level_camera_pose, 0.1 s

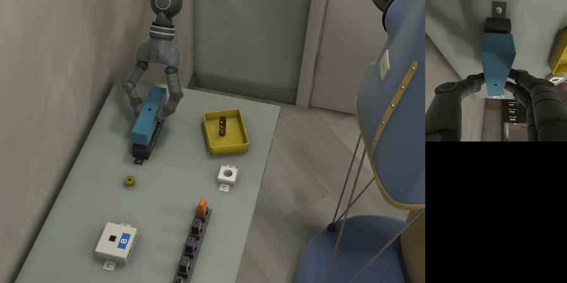R -128 1236 1208, -15 80 -58, 97 0 -25, 34, tips 0 -29 177, 15 26 178, -15 27 178. Camera 2117, 1 74 67, 100 -2 0
R468809552485580442597500475034t500500500i500500500m500500500

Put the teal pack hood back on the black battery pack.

R467810552485580442597500475019t500508498i500493498m500496499
